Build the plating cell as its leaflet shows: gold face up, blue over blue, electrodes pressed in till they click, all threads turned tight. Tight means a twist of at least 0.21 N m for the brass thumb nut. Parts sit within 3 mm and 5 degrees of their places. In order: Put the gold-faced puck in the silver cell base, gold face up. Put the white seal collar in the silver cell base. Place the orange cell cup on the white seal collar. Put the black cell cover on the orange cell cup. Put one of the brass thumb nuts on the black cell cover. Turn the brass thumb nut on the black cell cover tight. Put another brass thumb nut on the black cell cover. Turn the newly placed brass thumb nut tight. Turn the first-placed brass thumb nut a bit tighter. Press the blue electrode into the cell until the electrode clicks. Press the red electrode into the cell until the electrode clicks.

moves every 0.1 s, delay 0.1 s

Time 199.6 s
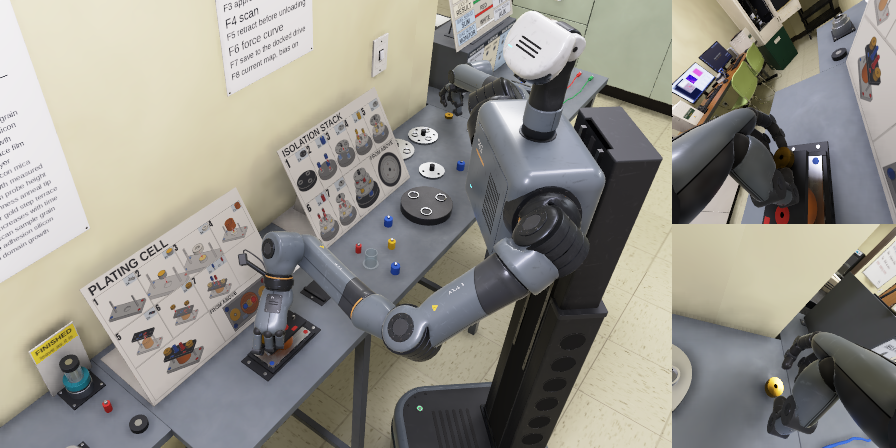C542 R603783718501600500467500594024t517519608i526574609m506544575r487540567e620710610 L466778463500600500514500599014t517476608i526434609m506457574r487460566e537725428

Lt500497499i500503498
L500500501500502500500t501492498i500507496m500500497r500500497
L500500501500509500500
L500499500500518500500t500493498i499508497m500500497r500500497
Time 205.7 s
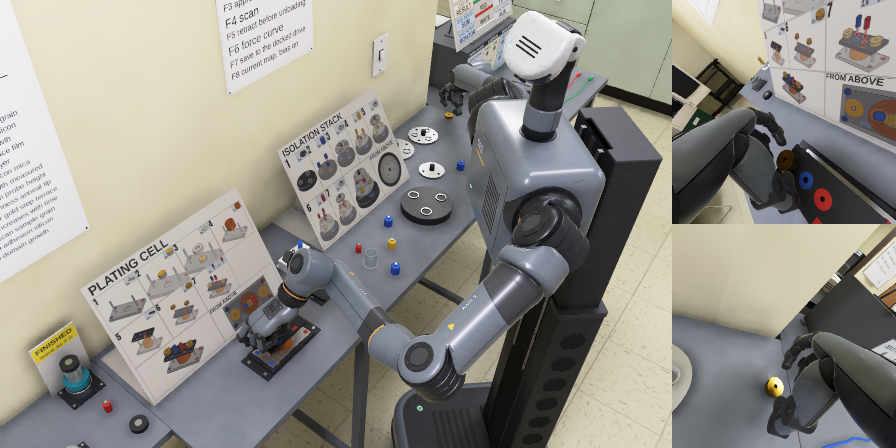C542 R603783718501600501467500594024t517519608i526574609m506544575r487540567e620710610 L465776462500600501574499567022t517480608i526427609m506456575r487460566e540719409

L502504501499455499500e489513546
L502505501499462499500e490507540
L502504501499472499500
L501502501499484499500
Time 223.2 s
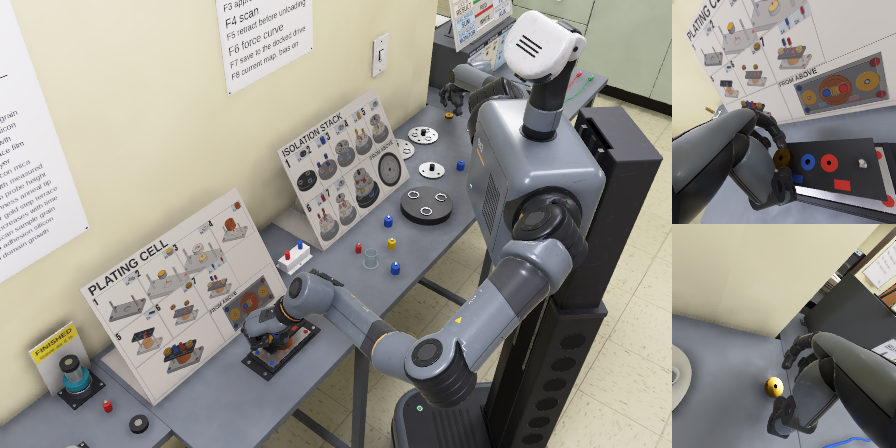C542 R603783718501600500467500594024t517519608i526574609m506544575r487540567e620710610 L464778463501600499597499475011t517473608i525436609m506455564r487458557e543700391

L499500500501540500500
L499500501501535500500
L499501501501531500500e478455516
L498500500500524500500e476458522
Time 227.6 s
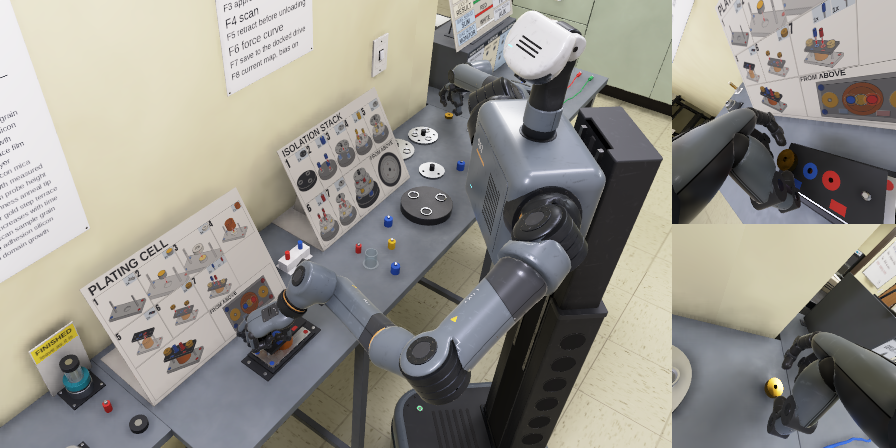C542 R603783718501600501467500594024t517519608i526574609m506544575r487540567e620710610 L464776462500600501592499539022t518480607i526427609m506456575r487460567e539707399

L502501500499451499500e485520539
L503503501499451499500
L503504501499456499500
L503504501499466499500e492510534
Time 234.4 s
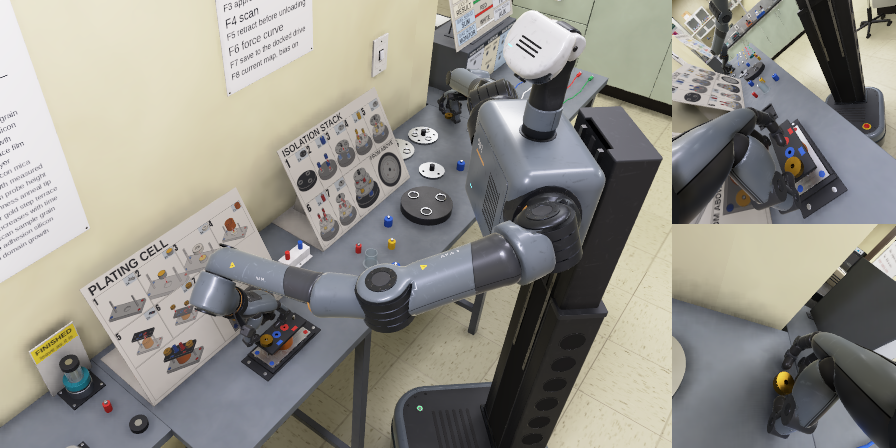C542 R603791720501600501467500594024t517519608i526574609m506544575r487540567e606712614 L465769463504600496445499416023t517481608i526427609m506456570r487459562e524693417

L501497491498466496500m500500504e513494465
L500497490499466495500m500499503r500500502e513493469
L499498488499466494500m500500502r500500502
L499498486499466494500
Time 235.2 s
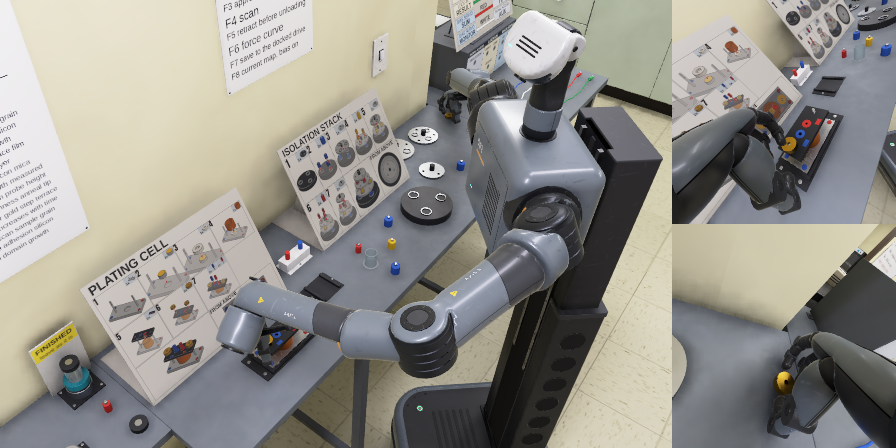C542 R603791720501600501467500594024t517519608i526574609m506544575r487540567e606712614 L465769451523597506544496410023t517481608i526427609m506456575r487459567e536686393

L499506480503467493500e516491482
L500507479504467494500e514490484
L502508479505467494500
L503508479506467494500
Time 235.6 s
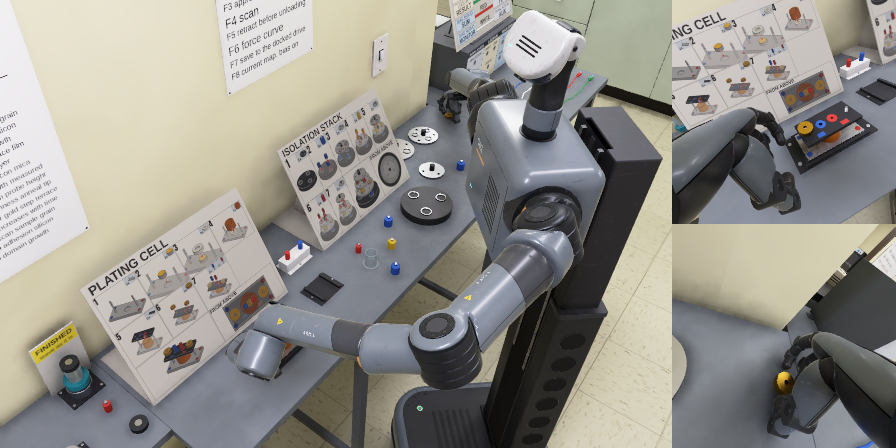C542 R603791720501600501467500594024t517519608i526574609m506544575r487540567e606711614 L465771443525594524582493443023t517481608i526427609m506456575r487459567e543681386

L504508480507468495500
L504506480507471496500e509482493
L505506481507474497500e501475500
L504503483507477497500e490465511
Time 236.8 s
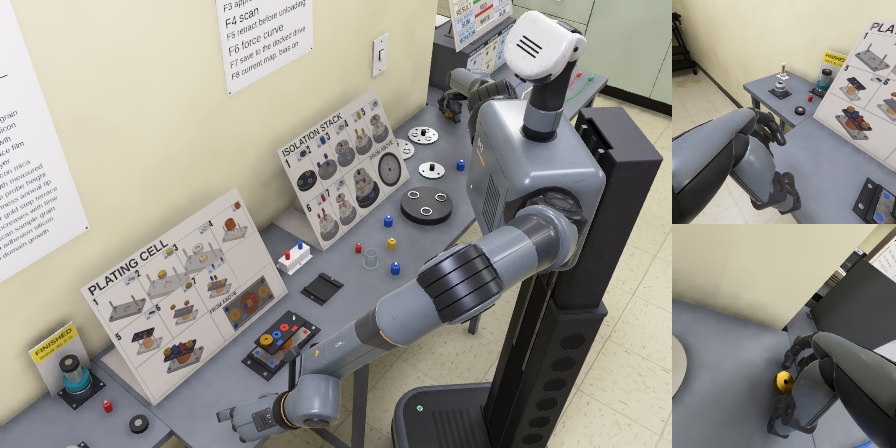C542 R603791720501600501467500594024t517519608i526574609m506544575r487540567e607712614 L459762410478578559586488549023t517481608i526427609m506456575r487459567e543651392

L491493491501491500500e498496504
L495497497500496500500
hold
hold
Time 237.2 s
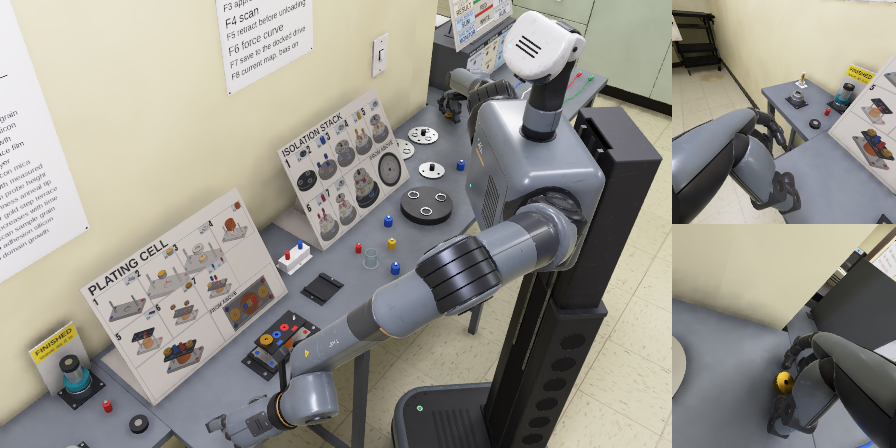C542 R603791720501600501467500594024t517519608i526574609m506544575r487540567e607712614 L456760408472577558582488556023t517481608i526427609m506456575r487459567e542650393

Rt500501500i500499500
Rt500505500i500495500
hold
Ri500495500
Rt500502500i500495500
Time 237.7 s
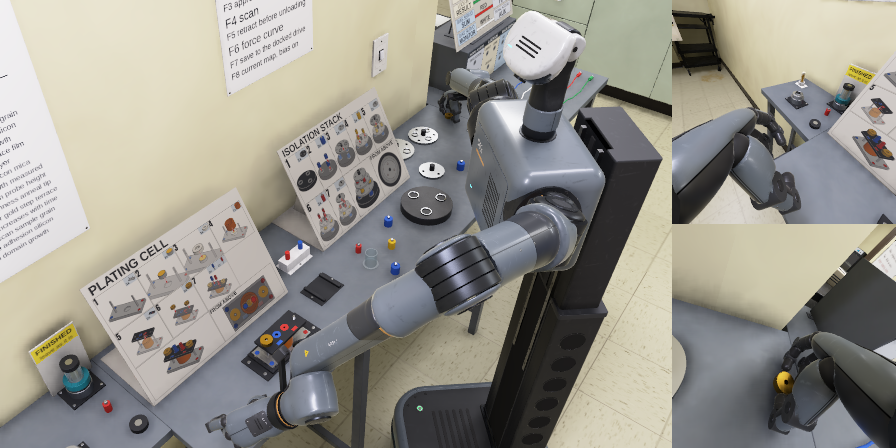C542 R603791720501600501467500594017t517523608i526569609m506544575r487540567e607712614 L456760408472577558582488556023t517481608i526427609m506456575r487459567e542650393

Ri500495500
Rt500502500i500495500
Rt500503500
Rt500501499i500497499r500500499
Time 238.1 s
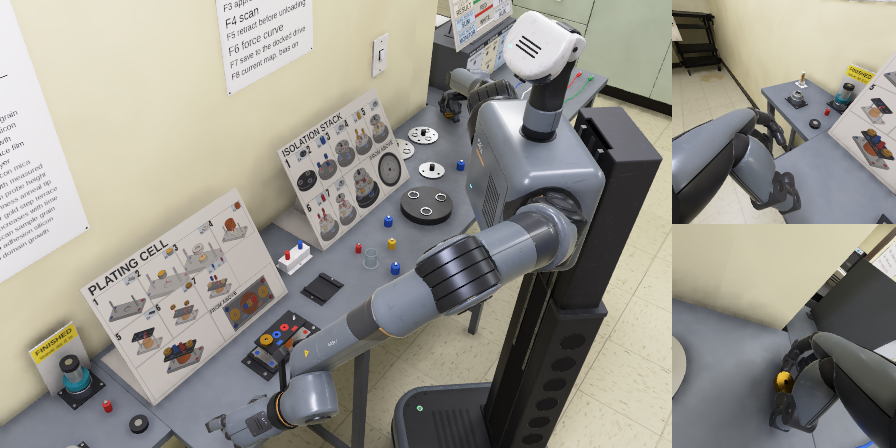C542 R603791720501600501467500594013t517525608i526564610m506544575r487540567e607712614 L456760408472577558582488556023t517481608i526427609m506456575r487459567e542650393

Rt501506497i500494496m500500497r500500497
Rt501510496i499490494
Ri499490495m500500497r500500497
Rt501511496i499489495m500500497r500500497
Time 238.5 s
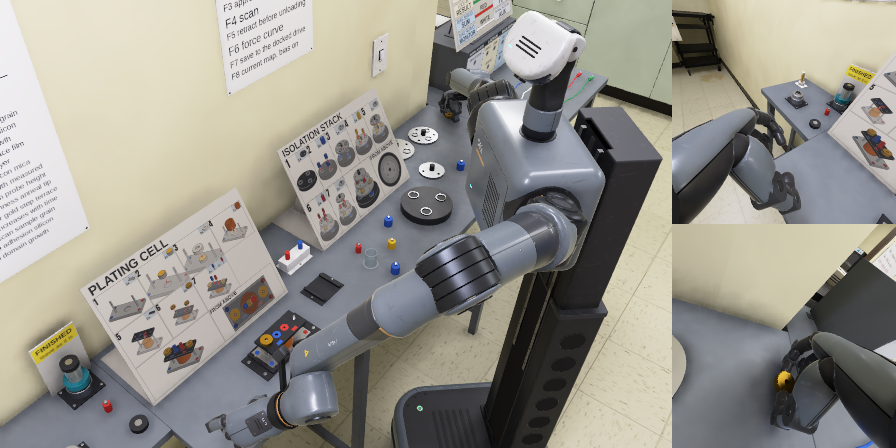C542 R603791720501600501467500594011t516526607i525563608m506544572r487540564e607712614 L456760408472577558582488556023t517481608i526427609m506456575r487459567e542650393

Rm500500497r500500497
Rt503510497m500500497r500500497
Ri499488495m500500497r500500497
hold
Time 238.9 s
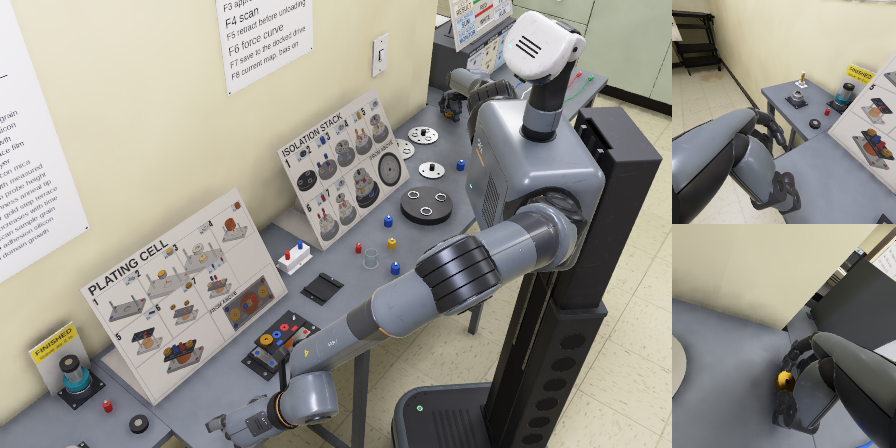C542 R603791720501600501467500594010t516527607i525564609m506544568r487540560e607712614 L456760408472577558582488556023t517481608i526427609m506456575r487459567e542650393

Rm500500497r500501497
hold
Rt503510496m500500497
R500496500500499500500m500501498r500501499
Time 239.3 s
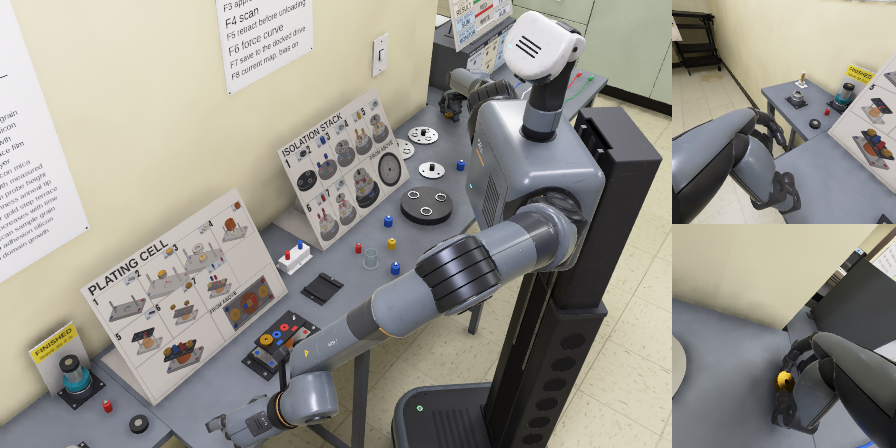C542 R603791720501600501467500594010t516527608i525563609m506544565r487541557e607712614 L456760408472577558582488556023t517481608i526427609m506456575r487459567e542650393

R500490498
R501489489500497500500
R501490475500493500500 L501500499
R500490465500490500500
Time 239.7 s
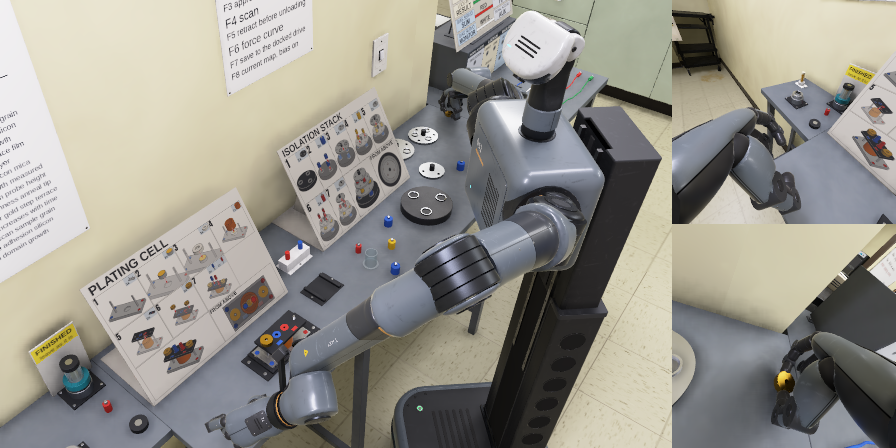C542 R603788715501600500461500592011t517527608i525563609m506545564r487542557e622712608 L456760408472577558582488556023t517481608i526427609m506456575r487459567e542650393

R497490454500486500500
R494492444499482501500e545501460
R492493440499480501500e533514454
R490493440499478501500e520525452
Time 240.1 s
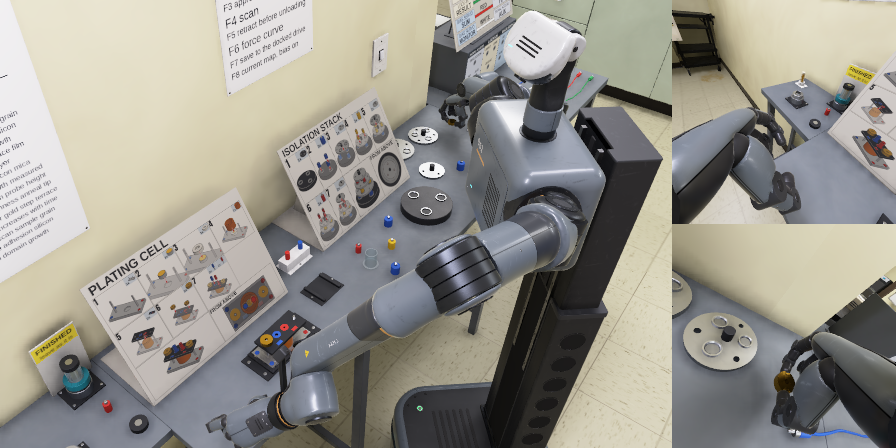C542 R600784692501600501440500580011t517527608i525563609m506545564r487542557e641714590 L456760408472577558582488556023t517481608i526427609m506456575r487459567e542650393

R488493441499477501500e508530453
R486494442499477500500e504524458
R483494443499476500500e502517463
R480494443499474500500e503510469
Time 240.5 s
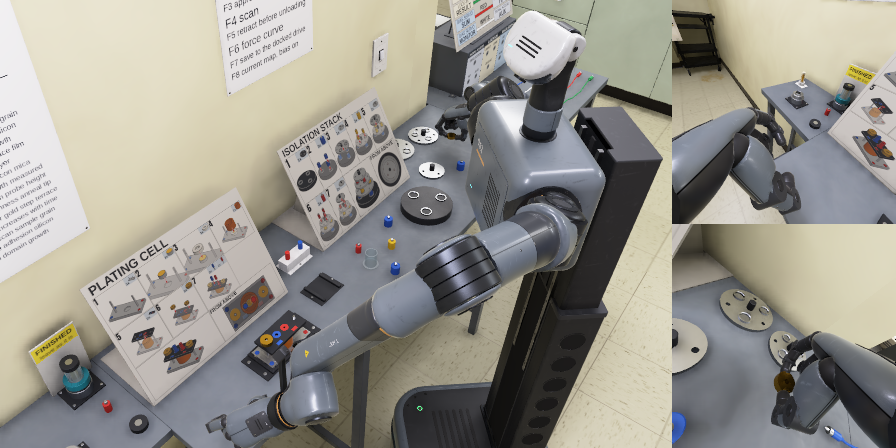C542 R594781666501600501416500555011t517527608i525563609m506545564r487542557e644724571 L456760408472577558582488556023t517481608i526427609m506456575r487459567e542650393

R477494444499473500500
R476495445498473501500
R474495446498473501500
R471495446499472500500
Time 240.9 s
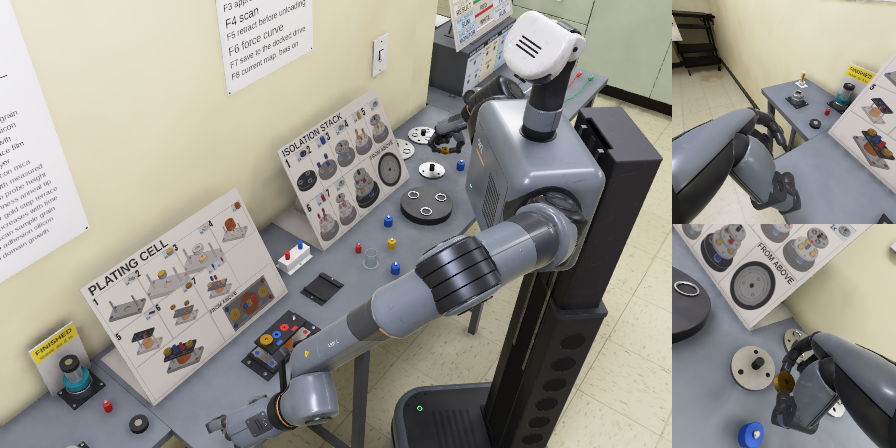C542 R584778642500600501402500518011t517527608i525563609m506545564r487542557e648723561 L456760408472577558582488556023t517481608i526427609m506456575r487459567e542650393

R468495447499471500500
R467495449498471500500
R466496450498472500500
R465496451499472501500
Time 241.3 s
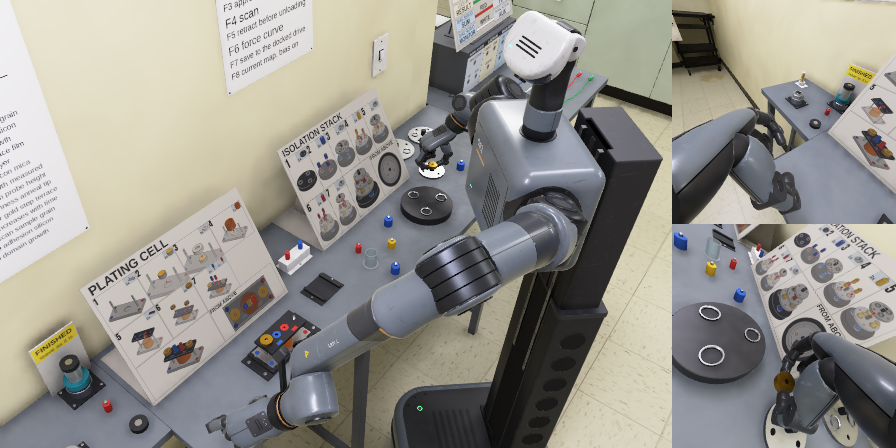C542 R570776619501600501403501476011t517527608i525563609m506545564r487542557e650721561 L456760408472577558582488556023t517481608i526427609m506456575r487459567e542650393

R464497451499472501500
R463497451499472500500
R462497452499473500500
R462498453499474500500e481512526
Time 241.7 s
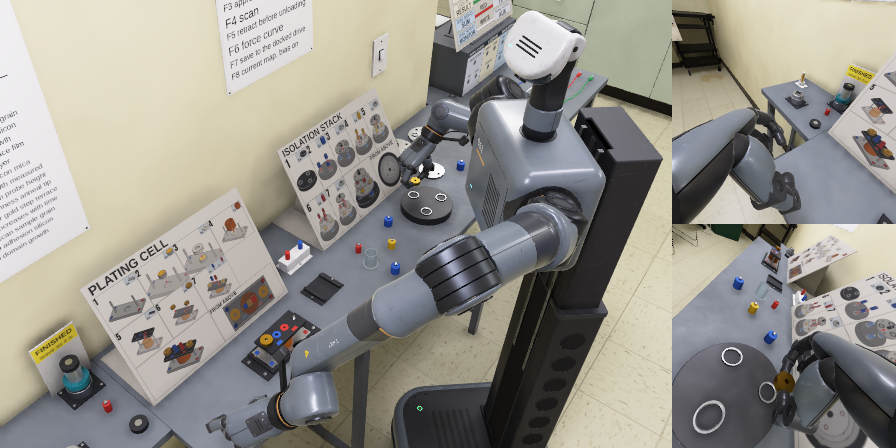C542 R555775597500600500421500438011t517527608i525563609m506545564r487542557e646723569 L456760408472577558582488556023t517481608i526427609m506456575r487459567e542650393

R463498453499474500500e476515527
R463498453499475500500
R463499453500476500500
R463499453500476501500e459513534
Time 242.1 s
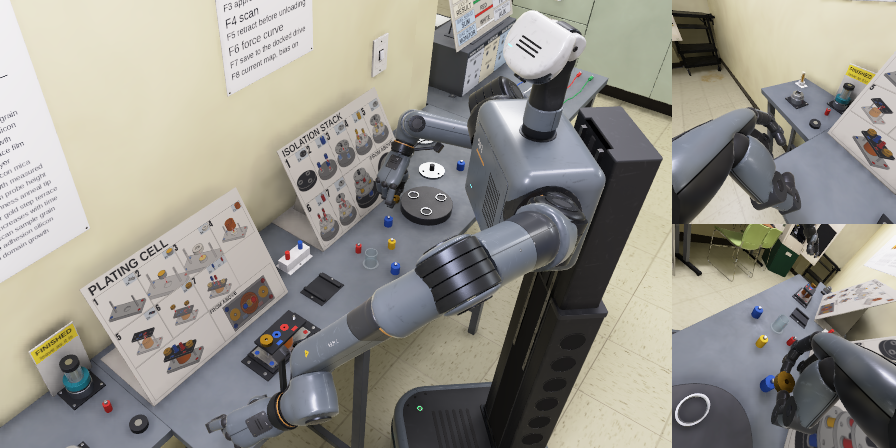C542 R539774576501600500451501413011t517527608i525563609m506545564r487542557e633729582 L456760408472577558582488556023t517481608i526427609m506456575r487459567e542650393

R464499453499477501500e453512533
R465499453499478500500e446515525
R465499452499479500500e441517516
R465499451499479500500e437516508
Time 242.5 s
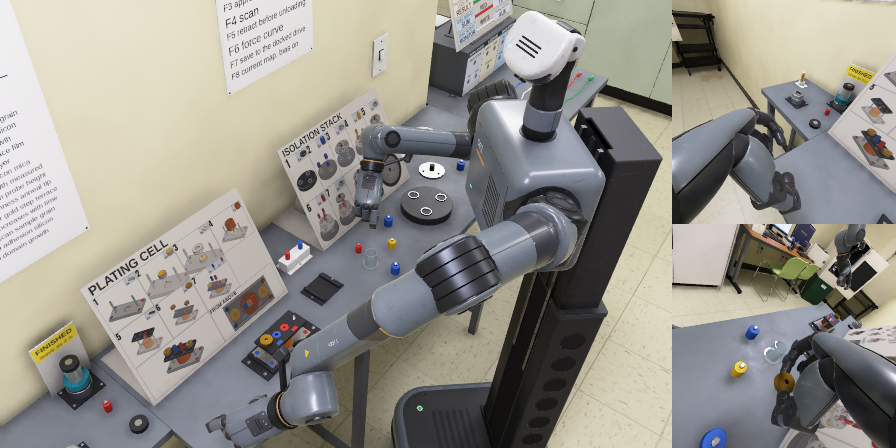C542 R521774553501600500487500401011t517527608i525563609m506545564r487542557e610735594 L456760408472577558582488556023t517481608i526427609m506456575r487459567e542650393

R466500450499479501500e435514501
R467500450500480501500e436511494
R468499450500481501500e436509486
R468499449499481500500e437506479
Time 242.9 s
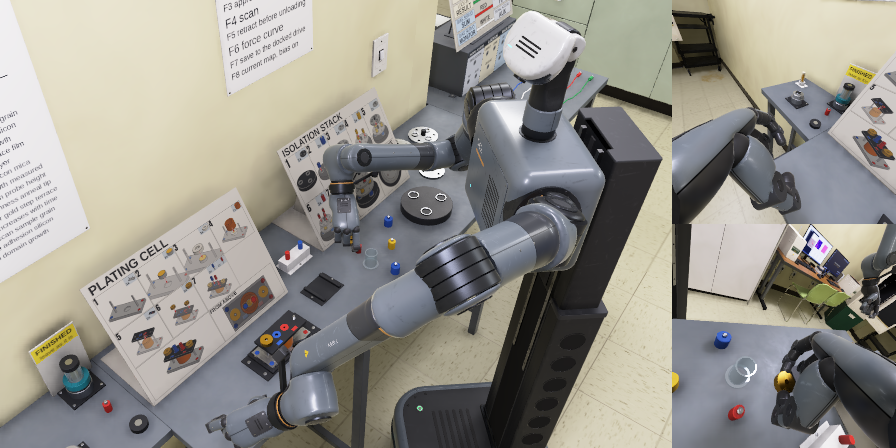C542 R508775534501600501514501401011t517527608i525563609m506545564r487542557e580741591 L456760408472577558582488556023t517481608i526427609m506456575r487459567e542650393

R469500449499481500500e439502474
R469499449499482501500e442498469
R470499448499482501500e445494464
R471499447499483501500
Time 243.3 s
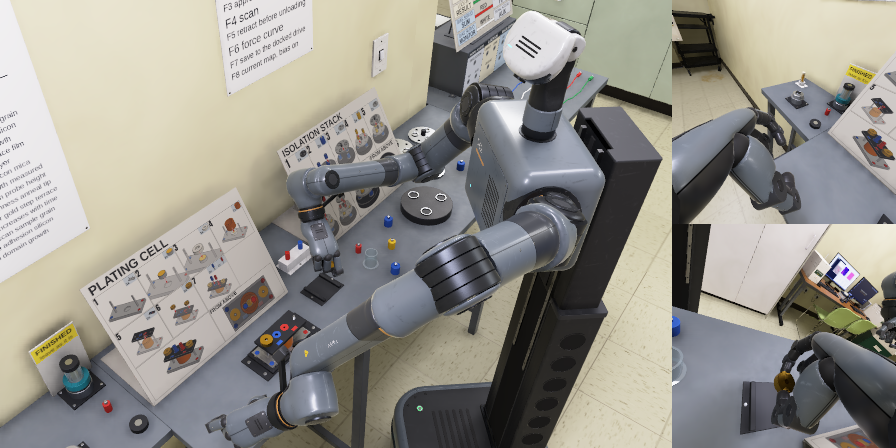C542 R495775511501600501542500409011t517527608i525563609m506545564r487542557e554740577 L456760408472577558582488556023t517481608i526427609m506456575r487459567e542650393

R471499447499483501500
R472499448500484501500
R475499452500486501500
R480499459499488501500
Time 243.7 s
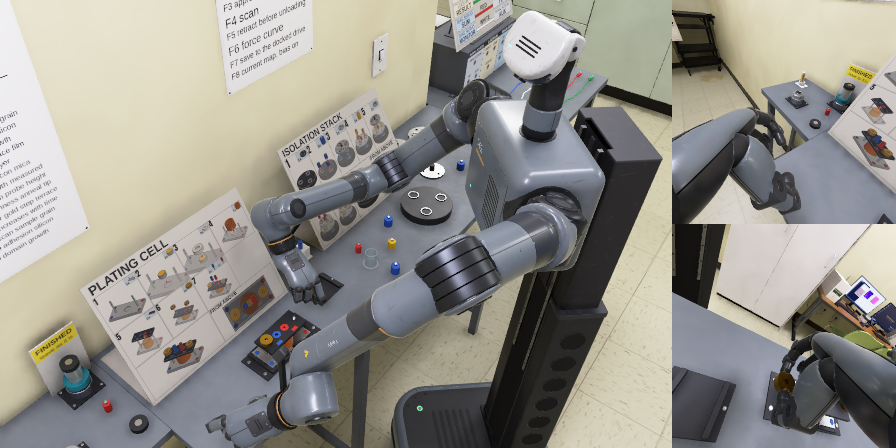C542 R482775489501600501563501422011t517527608i525563609m506545564r487542557e534731557 L456760408472577558582488556023t517481608i526427609m506456575r487459567e542650393

R486500472499491501500
R492500484499495501500
R497500494e494493495
R499500499e497497501
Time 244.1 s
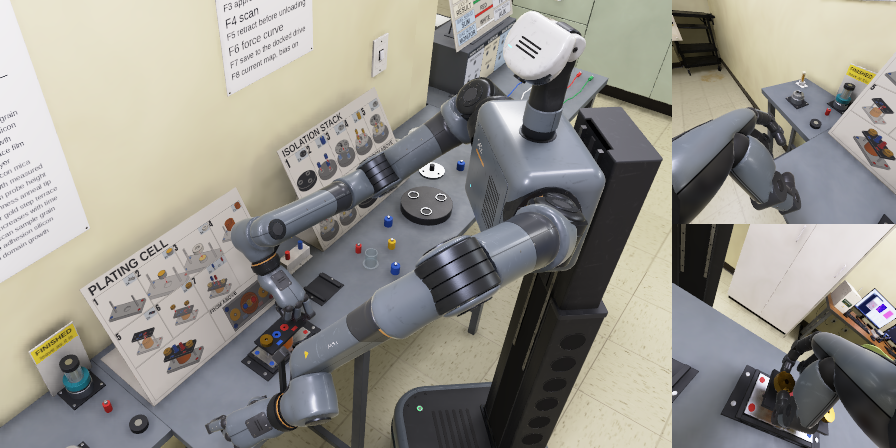C542 R478775480500600501570500429011t517527608i525563609m506545564r487542557e528725548 L456760408472577558582488556023t517481608i526427609m506456575r487459567e542650393

hold
hold
R501501500
R501503500e498498503
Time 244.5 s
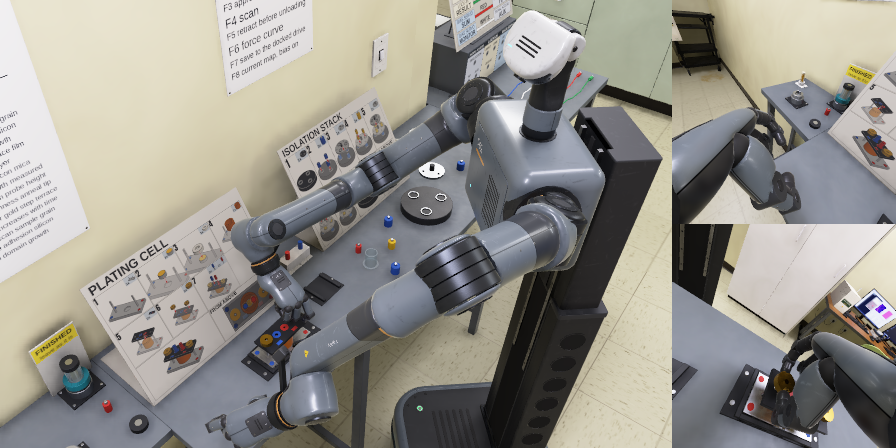C542 R478775480500600500570500428011t517527608i525563609m506545564r487542557e528725548 L456760408472577558582488556023t517481608i526427609m506456575r487459567e542650393

R500505501e496496504
R500505501t504510496r500501500e497497504
R500504500
R500503500
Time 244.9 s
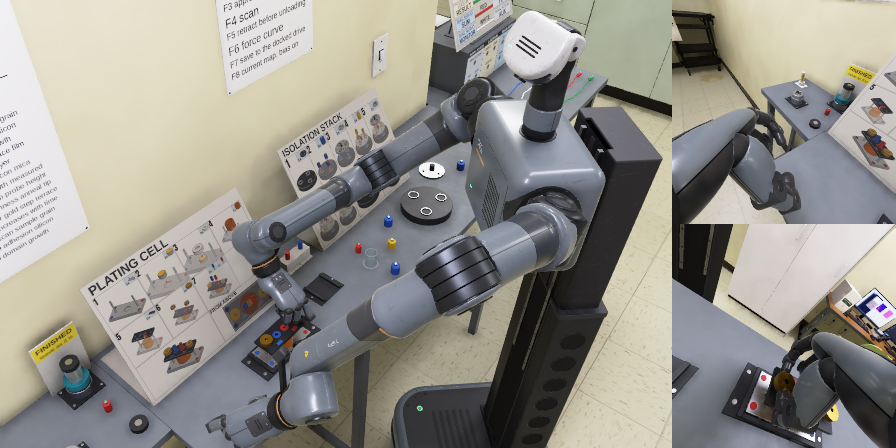C542 R478778480500600500570500428011t517527608i525564609m506545564r486543557e526723550 L456760408472577558582488556023t517481608i526427609m506456575r487459567e542650393

hold
hold
hold
R500500500500509500500
R500500501500520500500
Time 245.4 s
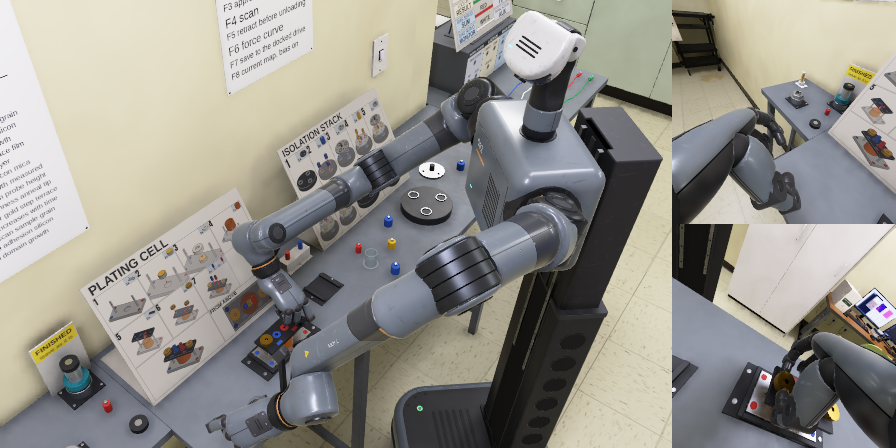C542 R478778480500600500568501427011t518527608i525563609m506545564r486543557e527724551 L456760408472577558582488556023t517481608i526427609m506456575r487459567e542650393

R500501501500531500500
R500501501500540500500
R500501502500544500500
R500501502500545500500
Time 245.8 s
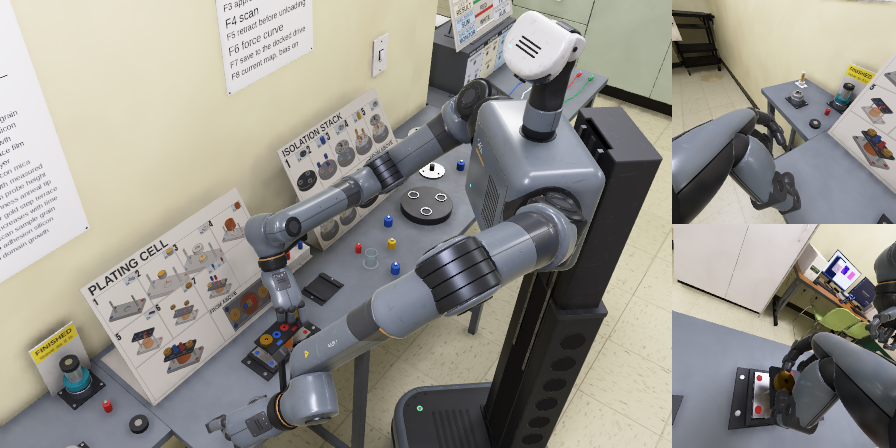C542 R478778480500600501524501403011t518527608i525563609m506545564r486543557e538734560 L456760408472577558582488556023t517481608i526427609m506456575r487459567e542650393

R500501502500545501500
R501501502500544501500
R501501502499544500500e537523491
R501501502500545500500
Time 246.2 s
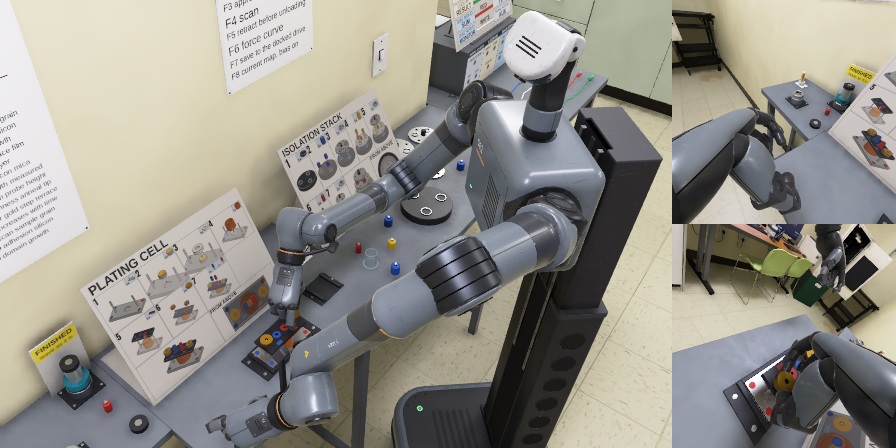C542 R478778481500600501458501409011t517527608i525564609m506545564r486543557e552744561 L456760408472577558582488556023t517481608i526427609m506456575r487459567e542650393

R501500501501545501500e524512487
R502500501501545501500e509504496
R502500501500545501500e497499498
R501500500500544501500e486495496
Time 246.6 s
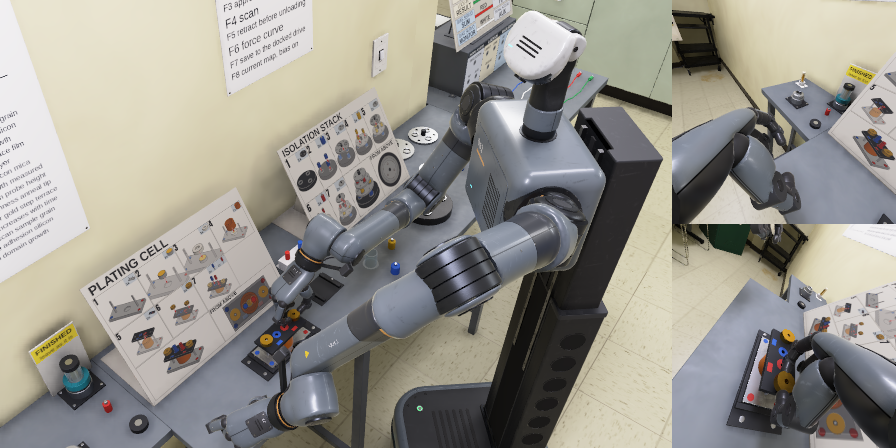C542 R478778481501600500410501456011t517527608i525564609m506545564r486543557e558747558 L456760408472577558582488556023t517481608i526427609m506456575r487459567e542650393

R502500500500544500500e479491491
R502500500501545500500e474488485
R501500499501545500500e476488476
R501499500501543500500
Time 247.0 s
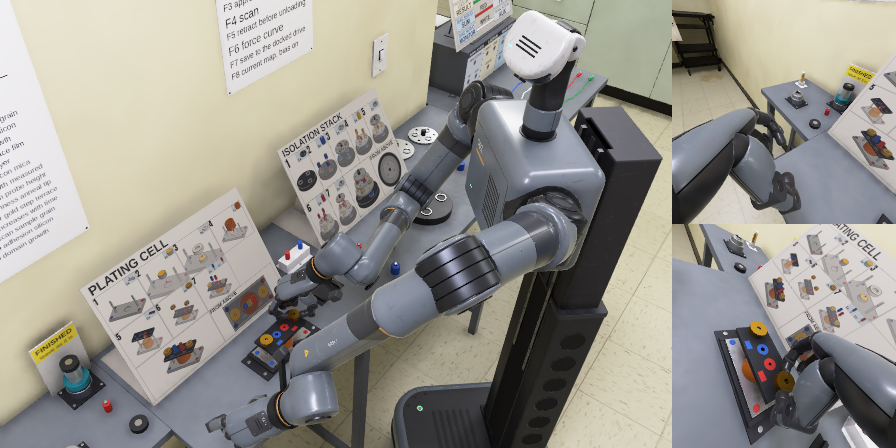C542 R479778482500600500402500521011t518527608i525563609m506545564r486543557e548742552 L456760408472577558582488556023t517481608i526427609m506456575r487459567e542650393

R501499500501535500500e496496465
R501500499501526500500
R500500500501514500500
R500499500
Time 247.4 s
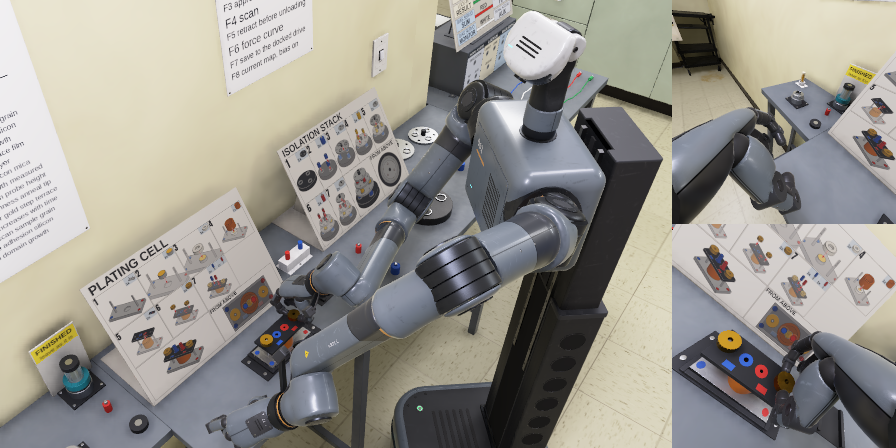C542 R479778482500600500423500564011t517527608i525563609m506545564r486543557e548741540 L456760408472577558582488556023t517481608i526427609m506456575r487459567e542650393

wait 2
Rt501505498i499494497
R500499501t500501500i500499500
Rt500499500i500501500
R500500501500498500500t500498500i500501500
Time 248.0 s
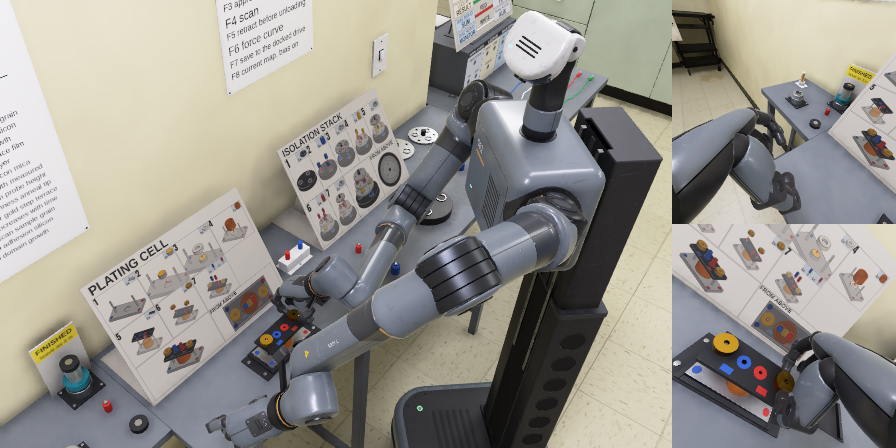C542 R479777482500600501423499564012t517526608i526565610m506545564r486543557e548741540 L456760408472577558582488556023t517481608i526427609m506456575r487459567e542650393

R500499501500490500500t500497499i500502499
R500498501500480500500t500497499i500502499
R499497501500468499500t501493500i501508500m500499504r500499504
R498496500500458499500t501495500i501506500m500500506r500498506e494496545
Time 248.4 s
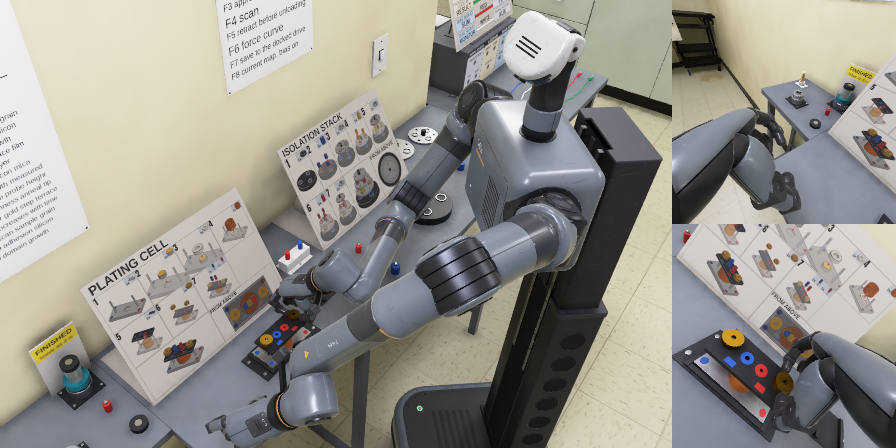C542 R479777482500600501408500539019t517522607i526569609m506545564r486543557e547742549 L456760408472577558582488556023t517481608i526427609m506456575r487459567e542650393

R498497500500453500500t500498500m500500506r500498507e493492550
R499498500499452500500m500500506r500499506
R499499499499452499500m500499505r500499504
R499499499499452500500m500499504e486477538
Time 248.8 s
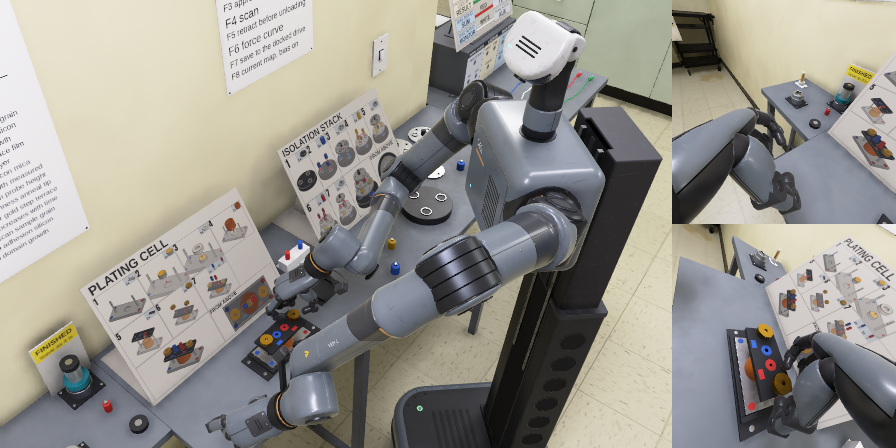C542 R478776482500600501405501468022t517519607i526573609m506544573r487541566e544737568 L456760408472577558582488556023t517481608i526427609m506456575r487459567e542650393

R499499499499452500500
R499500499499452499500m500500501
R499500498499453499500
R499499498499453499500
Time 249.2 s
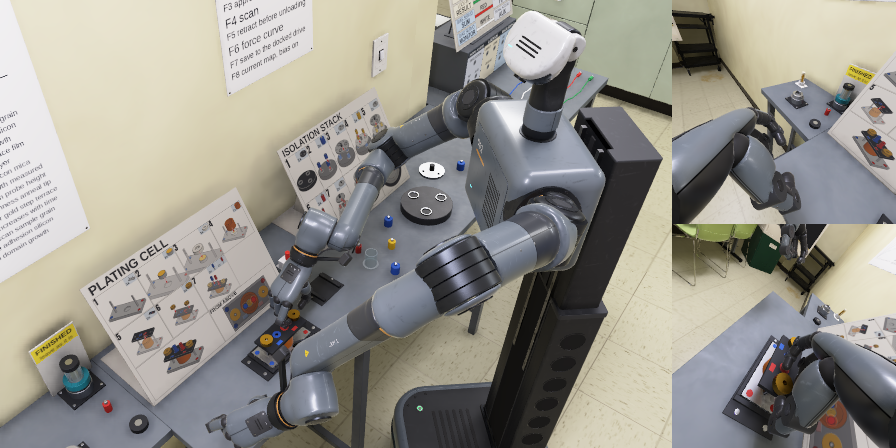C542 R478777481500600501450501413022t517520607i526573609m506544575r487540566e534723579 L456760408472577558582488556023t517481608i526427609m506456575r487459567e542650393

R499499498499453499500
R499499499499453499500
R500499498500452499500
R501498497500452499500
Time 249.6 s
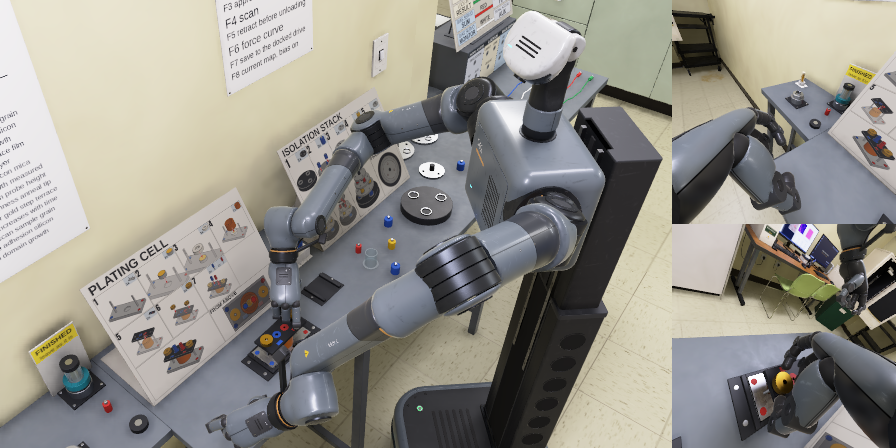C542 R478777481499600501519501402022t517520607i526573609m506544575r487540566e523712573 L456760408472577558582488556023t517481608i526427609m506456575r487459567e542650393

R502498497500452499500
R502499498500452499500
R502499498500452499500
R503499499501452499500
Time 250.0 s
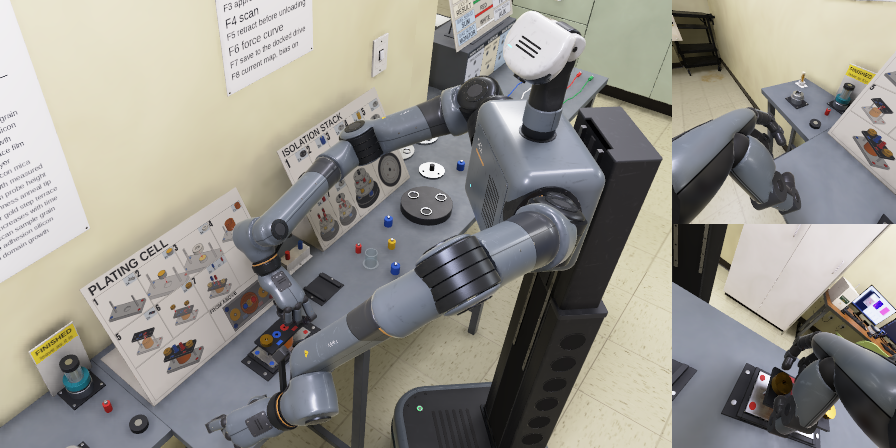C542 R478776481499600500579501439022t517520607i526573609m506544575r487540566e517708552 L456760408472577558582488556023t517481608i526427609m506456575r487459567e542650393

R503499499501452499500
R503499500501452500500
R503501500501452500500
R503503501501453500500
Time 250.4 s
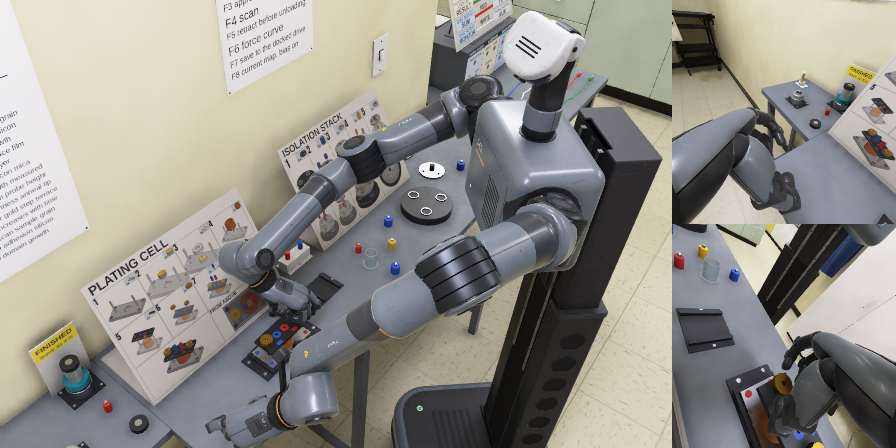C542 R479776481500600499600500508022t517520607i526573609m506544575r487540566e518703529 L456760408472577558582488556023t517481608i526427609m506456575r487459567e542650393

R503503500501462500500e509491467
R501502501502473500500
R500501501501485501500e502494491
hold
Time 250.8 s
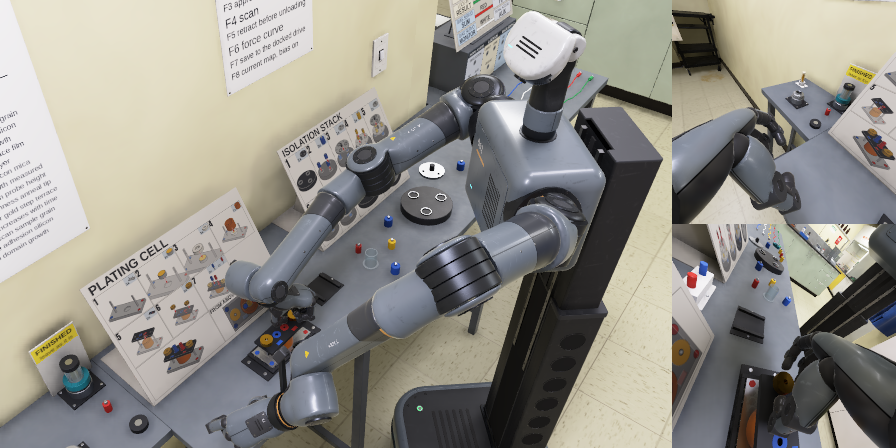C542 R479778480500600500587500549022t517520607i526573609m506544575r487540566e521700519 L456760408472577558582488556023t517481608i526427609m506456575r487459567e542650393

hold
hold
Rt500503500i500497500
R500500500t500505500i499495500
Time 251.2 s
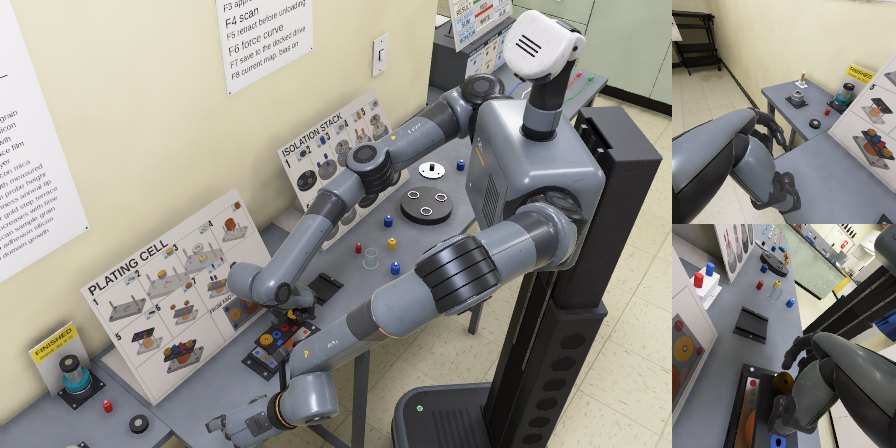C542 R479778481500600500587500549021t517520607i526572609m506544575r487540566e521699519 L456760408472577558582488556023t517481608i526427609m506456575r487459567e542650393

R500500501500501500500
Rt500503500i499495500
R500500501500501500500t500502500i499495500
Rt500497500i499495500
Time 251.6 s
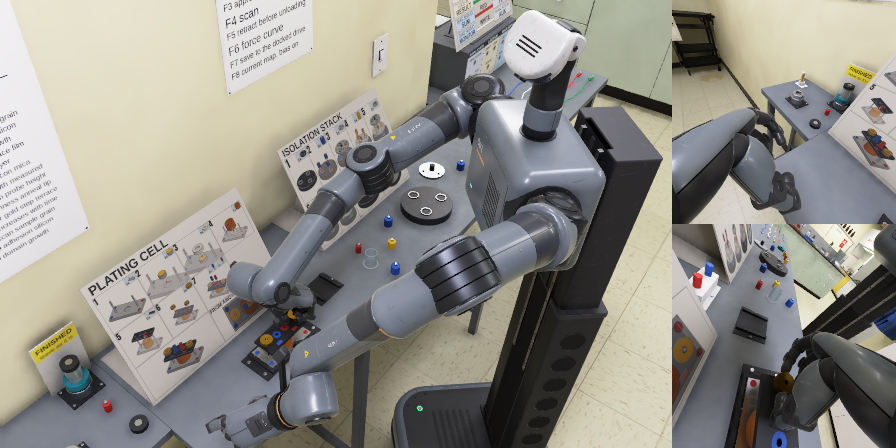C542 R479778481499600500588500548014t517524608i526566609m506544575r487540566e521699520 L456760408472577558582488556023t517481608i526427609m506456575r487459567e542650393

R501500500500501500500i499495500
R500500500500502500500t501503499i500497498m500500499
R500500499500509500500t501509498i500494496m500500497r500500497
R499500499500518500500t501513496i499491494
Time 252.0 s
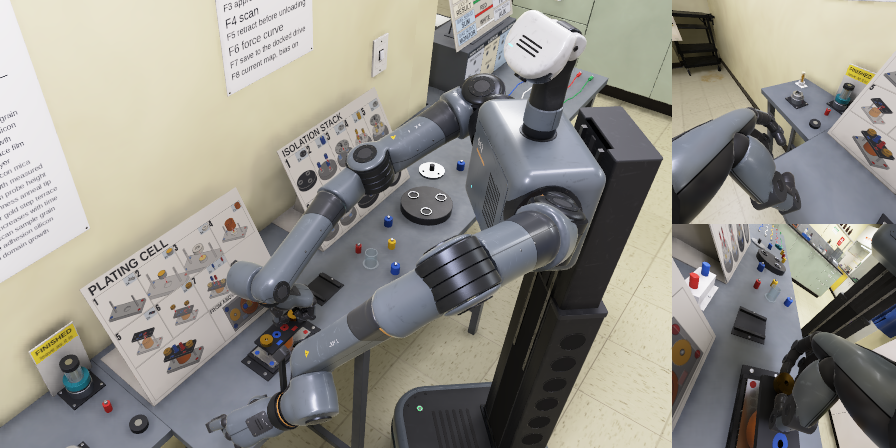C542 R479778481499600500591501542013t517524607i525563608m506544574r487540566e520700520 L456760408472577558582488556023t517481608i526427609m506456575r487459567e542650393

R499500499500530499500t501510497m500500497r500500497
R499500499500540500500t502511497i499489496m500500497r500500497
R499500500500545500500i499489496m500500497r500500497e485503548
R499499500499546500500m500500497r500500497
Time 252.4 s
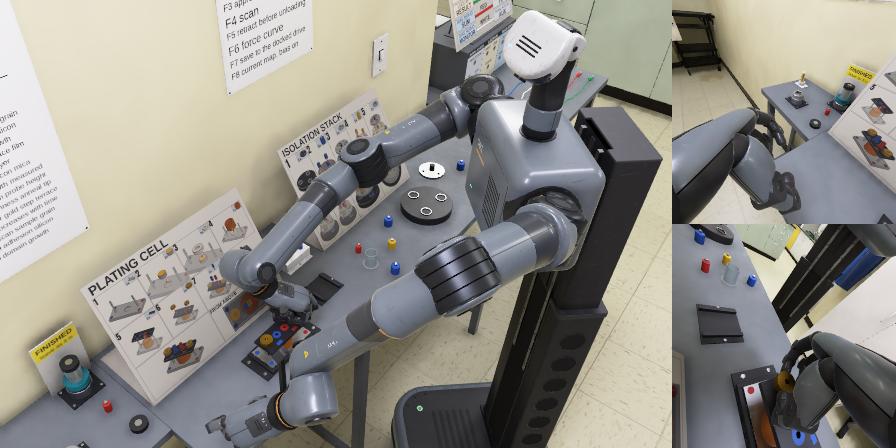C542 R478778481499600501599501487010t516527607i525563609m506544570r487540561e516701533 L456760408472577558582488556023t517481608i526427609m506456575r487459567e542650393

R499500500499546500500m500500497r500500497
R499500500499546500500
R498500501499546500500m500500497r500501498e503504554
R499500501499545500500
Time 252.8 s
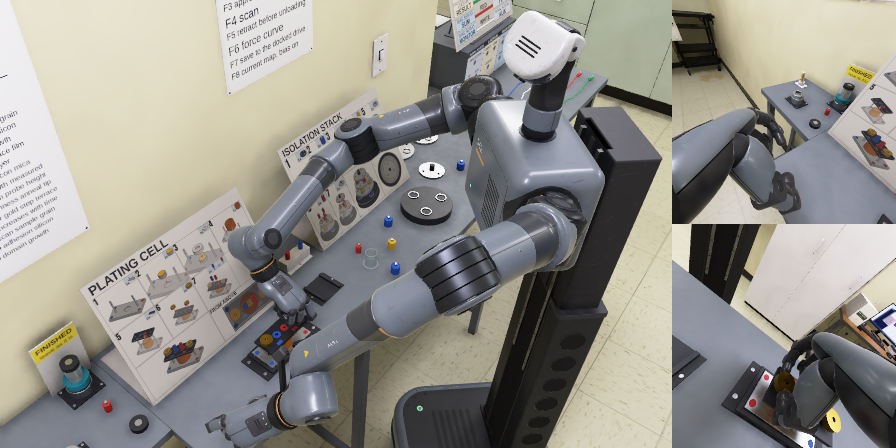C542 R478778481499600501567501426010t516527608i525563609m506544566r487540558e515703558 L456760408472577558582488556023t517481608i526427609m506456575r487459567e542650393

R498501502500545500500
R498501502500545500500m500501498r500501499
R499501502499543500500
R499501502499541500500e512503527
